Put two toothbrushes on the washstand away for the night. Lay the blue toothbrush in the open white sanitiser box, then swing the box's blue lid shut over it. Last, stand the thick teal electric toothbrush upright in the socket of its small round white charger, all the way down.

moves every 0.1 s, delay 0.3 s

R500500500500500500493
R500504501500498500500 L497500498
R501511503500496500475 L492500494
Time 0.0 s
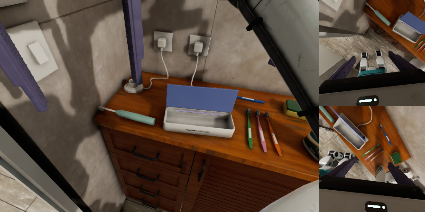C542 R581547343500600500589500545128e519496303 L474539298500600500589500545128e421486246

R502522506500492500500 L484500488
R503533510500488500474 L475500482
R504541513500485500500 L470500478
R505546514500484500480 L470500477e472500477
R506546516501483500500 L475500481
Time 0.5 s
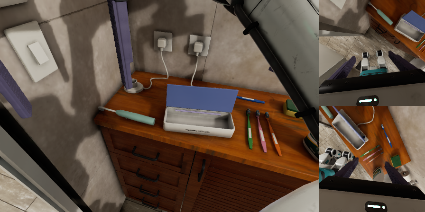C542 R582554345500600500585500553093e519498305 L468539294500600501589499545128e417486243

R506545518501482500484e508514512 L483500487
R506543523501482500500 L491500493
R508540527501483500489
R510536532501483500500
R511531536501484499494 L500500500
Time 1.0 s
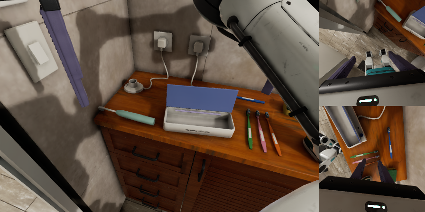C542 R585579354500600500563501578047e522506312 L455539285501600501589499545128e403487233

R511526538501487499500
R511520538501491500500
R510514532501495500500
R507508523501498500500
R503503513
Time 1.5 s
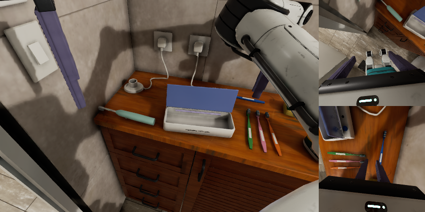C542 R590596371500600499540501592029e535518321 L455539284500600500589499545128e403487232

hold
R500500501
hold
hold
R500503500
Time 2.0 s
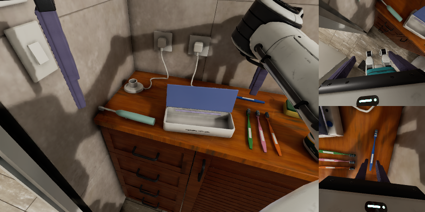C542 R593601381500600500535500594029e545524324 L455539284500600500589500545128e403487232

R500508500
R500515501
R500521501
R500521500
R500514500
R499507500
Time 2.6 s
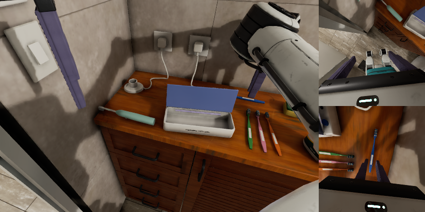C542 R593606382500600500535500594029e545526325 L455539284500600500589500545128e403487232

R500503500
hold
R500500500500500500471
hold
hold
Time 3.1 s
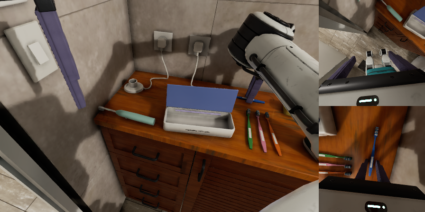C542 R593611381500600500535500594029e545530325 L455539284500600500589500545128e403487232

hold
hold
hold
Re501495499
Re505488499
Re509482498
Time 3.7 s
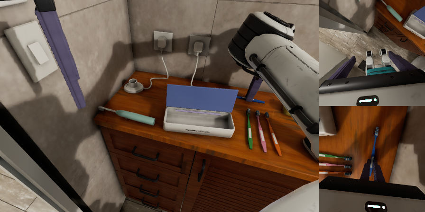C542 R593611381500600500535500594013e545530325 L455539284500600500589500545128e403487232

Re511480497
Re512481496
Re513483496
Re515484496 L500499500
R500496499e512485496
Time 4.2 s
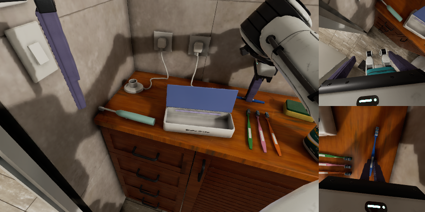C542 R593611381500600500535500594013e549523325 L455539284500600500589500545128e402487232

R499489498500499500500e503487496
R497481492e495482494
R495473484500498500500
R492469474500498500500
R490468467499497500500
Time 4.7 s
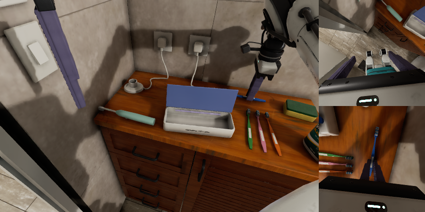C542 R593608380500600500534500594013e554514322 L455539284500600500589500545128e402487232

R488466465499497500500
R488463468499497500500
R486462471499497500500e482470472
R482463473499497500500e482473471
R474468476499498500500e477479472
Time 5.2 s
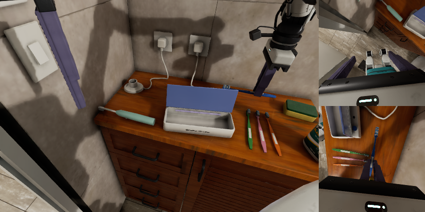C542 R587590365500600501530499595013e545495312 L455539284500600500589500545128e403487232

R466476480499497500500e473485474
R458485483498497500500e470491475
R453493486499497500500
R451500488499497501500
R452505488499497501500e476500479
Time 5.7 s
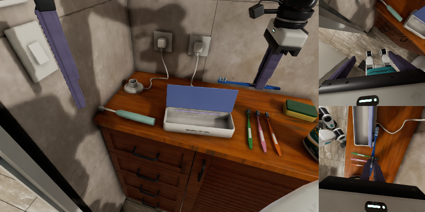C542 R573574352500600501524499597013e532481296 L455539284500600500589500545128e403487232

R456513490e482500482
R462523492500498501500e491499489
R470533493500497501500e495502498
R480538496500497500500e496506506
R488534498500498500500e500506510
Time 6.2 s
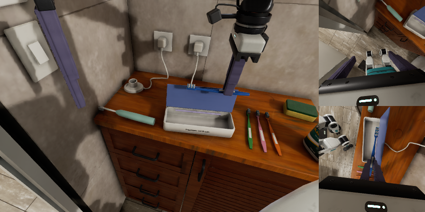C542 R548577346501600500520500598013e517481284 L455539284500600500589500545128e403487232

R494525499500498501500
R498514499
hold
R500500500
hold
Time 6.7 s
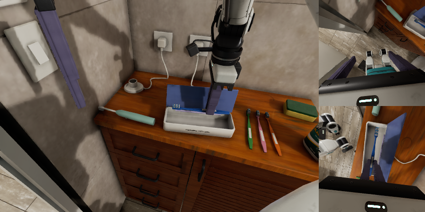C542 R539594344500600500515500599013e515483287 L455539284500600500589500545128e403487232

hold
R500504501
R499510501
R499517500
R500522499
R500524500
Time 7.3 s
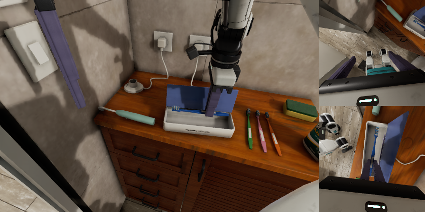C542 R539595344500600500515500599013e515484288 L455539284500600500589500545128e403487232

R500522500
R500515501501500500500
R500509500501500500513
R500504500
hold
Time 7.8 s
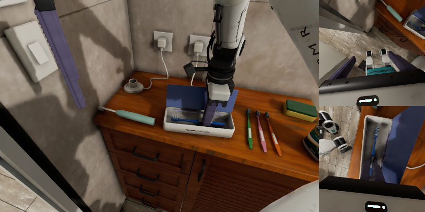C542 R539607344500600500515500599013e515489294 L455539284500600500589500545128e403487232

R500500500
hold
hold
R500492500
R500483500500500500507
R502473500501500502500
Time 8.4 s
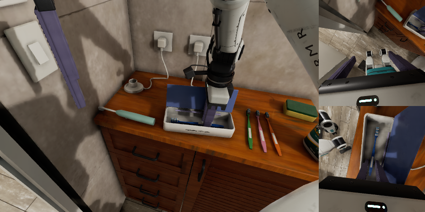C542 R539609344500600500515500599026e516489295 L455539284500600500589500545128e403487232

R506467500503500504510
R511468499505499508500e528472485
R515472499507498512500e537472488
R517475499509497514500e536478491
R518477499509497515500e533483492
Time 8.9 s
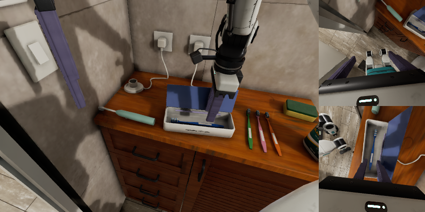C542 R541596344495600504515497599036e517483289 L455539284500600500589500545128e403487232

R519477498509498515500e533487495
R519477499510498515500e532490497
R519477503510498515500e530494501
R518479508509498514500e526500508
R515485517507498511500e517507517
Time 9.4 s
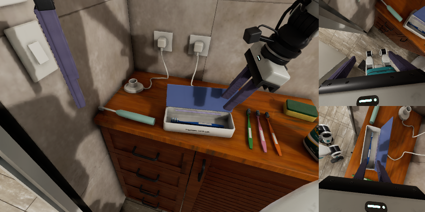C542 R550583343471594518513485598036e537472284 L455539284500600500589500545128e403487232

R511492523505498507500e513511521
R502504523503499504500
R494513518
R490517507501501500500
R488516495
